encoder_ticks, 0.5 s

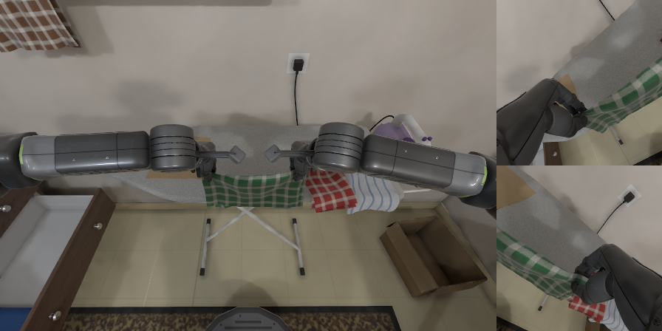R joints 72 44 -78 125 43 -87 75, 429 -125 1040, 0 0 -100, 100 5 0, 0, tips 16 39 123, 21 54 125, 4 53 125, -13 52 121, -28 52 109. L joints 83 40 -91 124 46 -83 83, 431 101 1036, 0 0 -100, -100 6 0, 0, tips 15 -39 124, 22 -53 126, 4 -54 125, -12 -47 122, -28 -51 109. Torso joints 390. Base. Head 0 49. Camera 70 0 1484, 66 0 -75, 0 -100 0
2871,2549,1158,3474,2541,1054,2905,0,16,39,123,21,54,125,4,53,125,-13,52,121,-28,52,109,2988,2508,1017,3453,2567,1107,2990,0,15,-39,124,22,-53,126,4,-54,125,-12,-47,122,-28,-51,109,390,0,0,2048,2048,2601

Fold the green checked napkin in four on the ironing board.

2831,2517,1139,3351,2538,1122,2849,0,16,42,122,21,52,124,4,52,124,-12,52,121,-28,52,109,2941,2475,1002,3328,2577,1175,2928,0,16,-45,122,20,-46,124,4,-52,124,-12,-47,122,-28,-52,109,389,0,0,2048,2048,2600
